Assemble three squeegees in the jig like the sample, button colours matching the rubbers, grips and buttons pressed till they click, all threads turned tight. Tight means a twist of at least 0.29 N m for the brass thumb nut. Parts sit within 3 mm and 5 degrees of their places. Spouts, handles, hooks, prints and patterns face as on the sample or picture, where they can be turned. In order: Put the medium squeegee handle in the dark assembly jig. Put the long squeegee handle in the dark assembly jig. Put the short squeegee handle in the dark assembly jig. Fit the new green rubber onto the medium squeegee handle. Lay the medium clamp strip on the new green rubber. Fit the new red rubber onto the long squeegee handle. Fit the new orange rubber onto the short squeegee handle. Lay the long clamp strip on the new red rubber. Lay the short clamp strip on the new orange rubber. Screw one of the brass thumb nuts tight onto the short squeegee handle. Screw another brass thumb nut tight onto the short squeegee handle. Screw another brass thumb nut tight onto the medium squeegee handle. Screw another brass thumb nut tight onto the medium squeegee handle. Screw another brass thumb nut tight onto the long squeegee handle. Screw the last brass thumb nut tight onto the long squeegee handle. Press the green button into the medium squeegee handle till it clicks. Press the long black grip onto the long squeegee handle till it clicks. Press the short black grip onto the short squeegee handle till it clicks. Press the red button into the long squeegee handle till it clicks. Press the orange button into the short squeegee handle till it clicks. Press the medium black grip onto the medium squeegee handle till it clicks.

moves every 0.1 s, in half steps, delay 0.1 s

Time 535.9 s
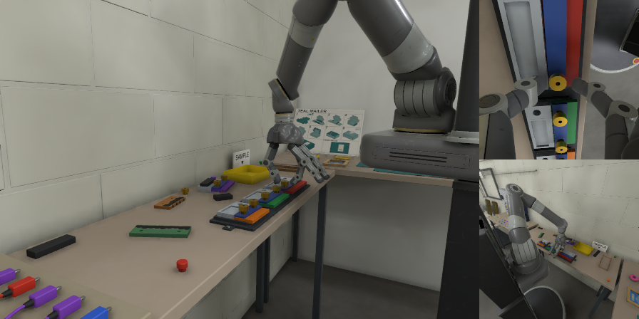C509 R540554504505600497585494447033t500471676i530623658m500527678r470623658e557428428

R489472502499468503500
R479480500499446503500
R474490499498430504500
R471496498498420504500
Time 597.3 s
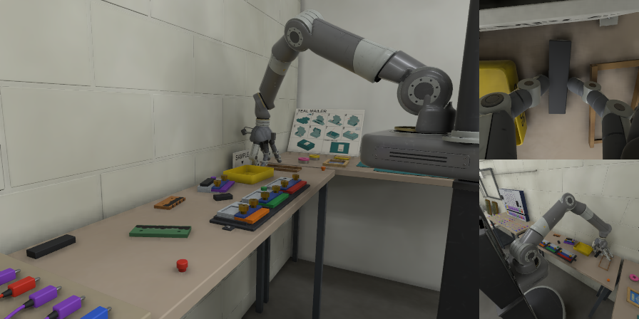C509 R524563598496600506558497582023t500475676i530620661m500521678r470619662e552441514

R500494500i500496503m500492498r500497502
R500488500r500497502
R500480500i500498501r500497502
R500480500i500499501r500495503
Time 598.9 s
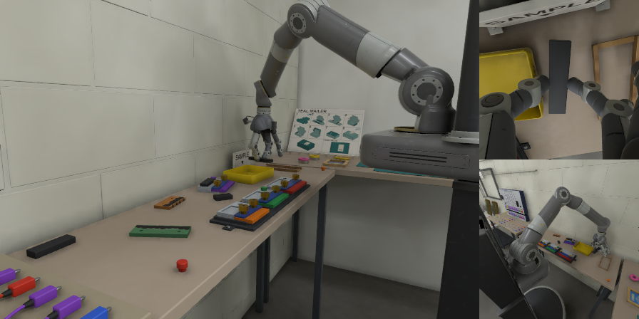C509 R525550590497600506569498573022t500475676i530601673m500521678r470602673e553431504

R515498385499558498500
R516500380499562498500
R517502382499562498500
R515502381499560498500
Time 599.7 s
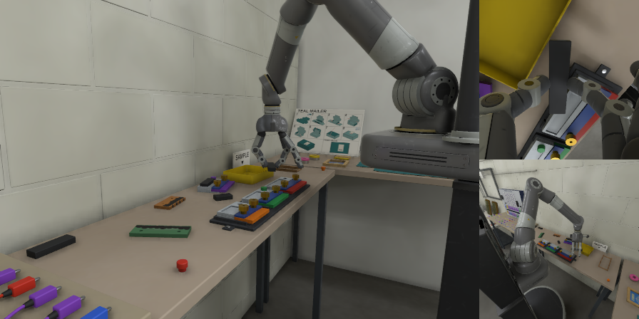C509 R532549539502600506600498491022t500475676i530600673m500521678r470601674e553421459

R511506415501544497500
R508512438499532498500
R506516462499520498500
R502520483
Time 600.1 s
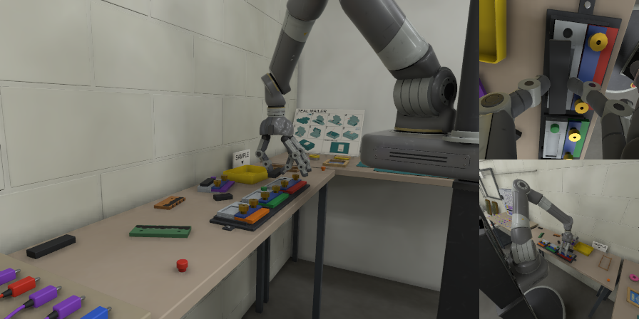C509 R534550521505600506592498460022t500475676i530600673m500521678r470601674e555423440

R501520495499502498500
R500512500
hold
hold
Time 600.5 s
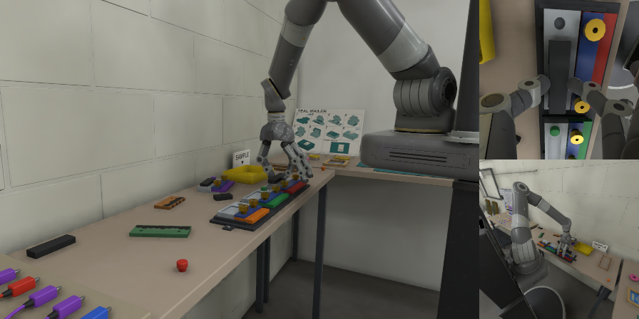C509 R535554518506600505589497454022t500475676i530600673m500521678r470601674e554426438

hold
R499502498
R497504495
R496506498500502500500
R498508501
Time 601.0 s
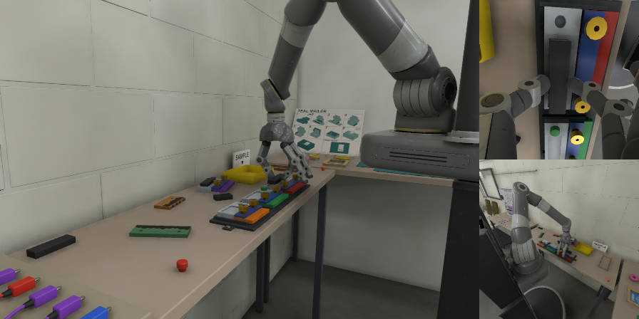C509 R535555517506600505589497454022t500475676i530600673m500521678r470601674e553426438

R500508500
R500508500
hold
R501502502
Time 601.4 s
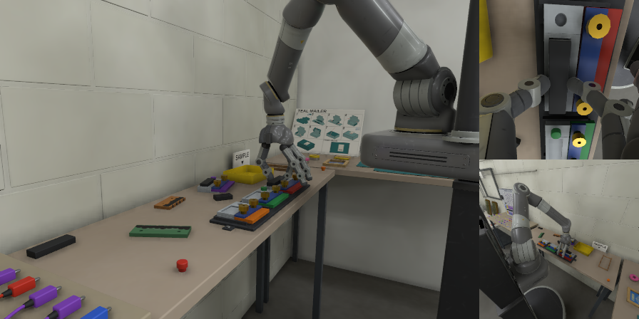C509 R534556517506600505588497454022t500475676i530600673m500521678r470601674e552428439

R502500503
hold
R501500502
hold
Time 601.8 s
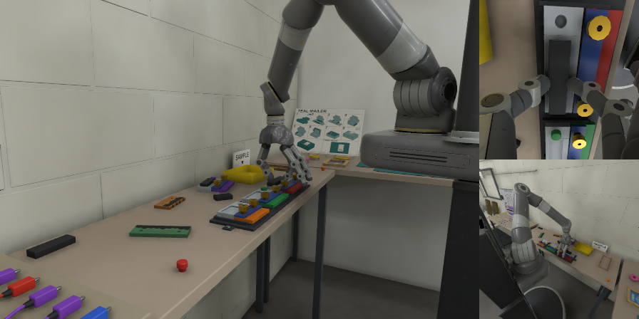C509 R535557518506600505588497454022t500475676i530600673m500521678r470601674e552428439

hold
Rt500503499m500496498
Rt500499500m500499500
Rt500498500m500502500
Rt500497500m500503500
Rt500496500m500504500
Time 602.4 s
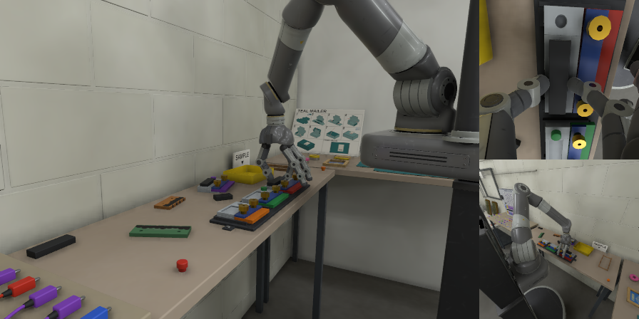C509 R535557518506600505588497454024t500474676i530600673m500522678r470601674e552428439

Ri500502499m500505500r500502499
Rt500498500i500510494r500510494
hold
R500496500i500509495r500509495
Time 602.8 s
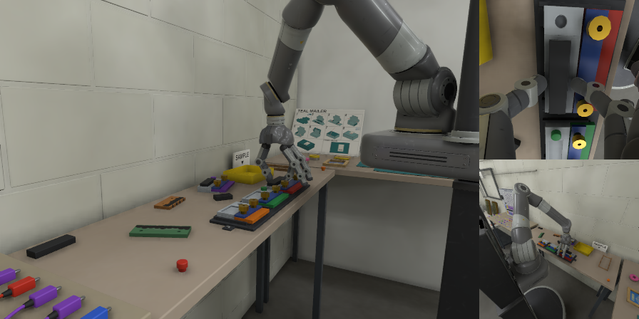C509 R535557518506600505588497454033t500471676i530603672m500527678r470604672e552428439

R500486500i500509494r500510493
R501482502498500504500i500510493r500510492
R501484502494500506500i500510493r500505496
R502488503493500504500i500507495
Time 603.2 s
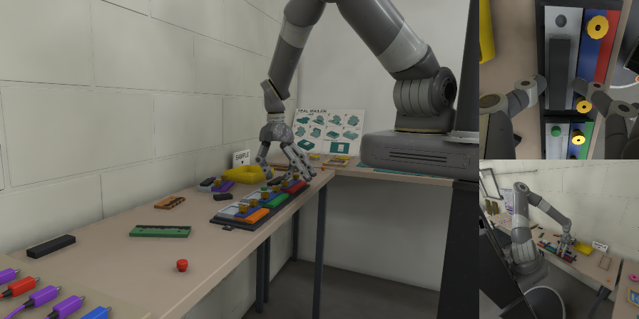C509 R535555518506600505589497454034t500470676i530613665m500528678r470615665e553426439

R501494502493500504500i500506496r500505496
R502498499495500503500r500505496
Ri500502498r500505495
Rr500504496
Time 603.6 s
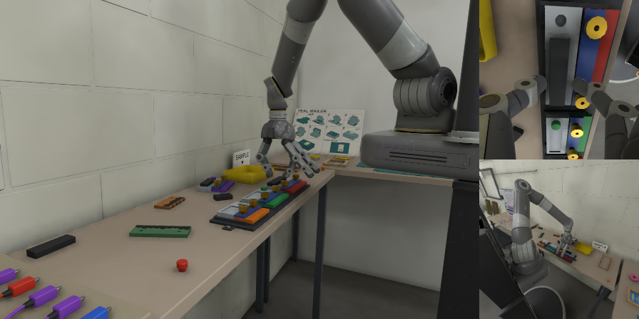C509 R535553518502600500589498454034t500470676i530624658m500528678r470620662e555423444

Ri500502498r500505496
Ri500504496
Rt500505500i500503497m500494500r500504496
hold
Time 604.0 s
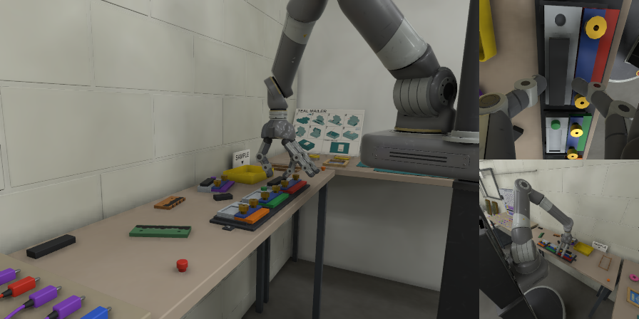C509 R535553518502600499589498454034t500470676i530622660m500528678r470623659e555422444

R500502500t500505500m500494500
Rt500505500m500494500
Rt500505500m500494500
Rt500505500m500494500
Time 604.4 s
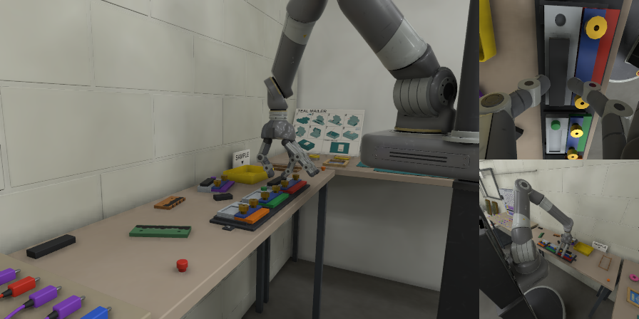C509 R535553518502600499589498454022t500476676i530621660m500521678r470625657e555423444

Rt500505500m500494500
Rt500505500m500494500
Rt500505500m500494500
Rt500505500m500494500
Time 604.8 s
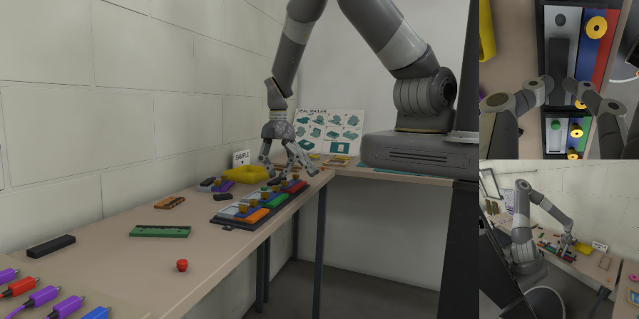C509 R535553518502600499589498454009t500482676i530621661m500514679r470625657e555423444

Rt500505500m500495500
Rt500505500
Rt500505500
Rt500504498i500503497m500493497r500499501
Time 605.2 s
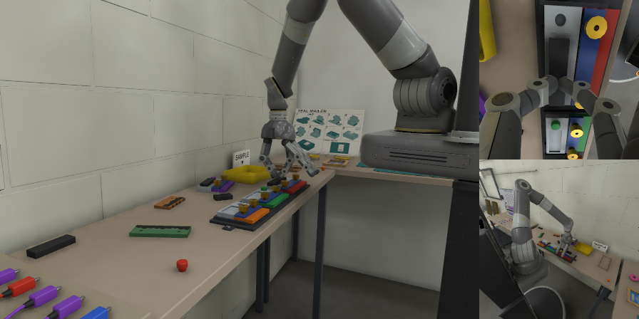C509 R535553518502600499589498454000t500486676i530621661m500508679r470625657e555423444

Rt500506497i500497502m500489495r500493506
R500502500t500503498i500496503m500494497
Rt500503499r500492506
Rr500492506
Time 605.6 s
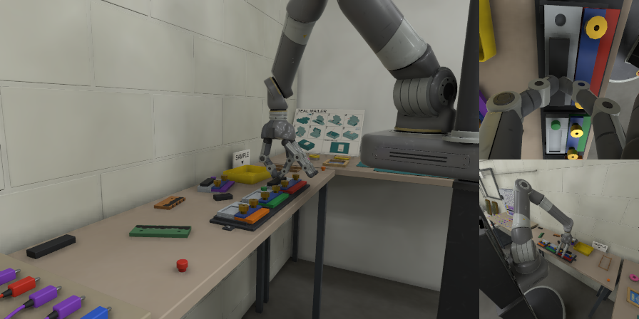C509 R535553518502600499589498454000t500488676i530617664m500507678r470621660e555423444

Rt500502499m500495498r500493505
R500502500r500495504
R500506500
R500512500m500496498
